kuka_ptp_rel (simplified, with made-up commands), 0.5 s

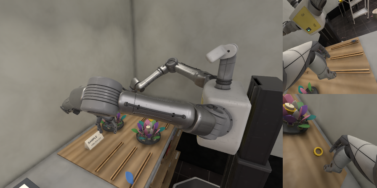R joints 95 55 -111 91 81 -24 37, 776 -203 68, 0 0 -100, 87 49 0, 34, tips 13 16 134, 16 86 135, 7 48 80, -11 44 71. L joints 107 63 -123 79 -31 92 41, 555 278 181, 0 0 -100, 91 42 0, 38, tips 12 -13 134, 16 -88 135, 7 -47 80, -11 -44 71. Torso joints 628. Base. Camera 101 726 641, 44 -81 -38, -88 -47 -3

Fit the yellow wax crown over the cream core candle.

R: PTP_REL {A1 -0.30, A2 -3.76, A3 1.05, A4 -0.59, A5 -4.07, A6 -1.40, A7 5.67}
R: GRIP(33.7)
L: PTP_REL {A1 0.04, A2 0.02, A3 0.00, A4 0.07, A5 -0.01, A6 -0.03, A7 0.05}
L: GRIP(38.2)
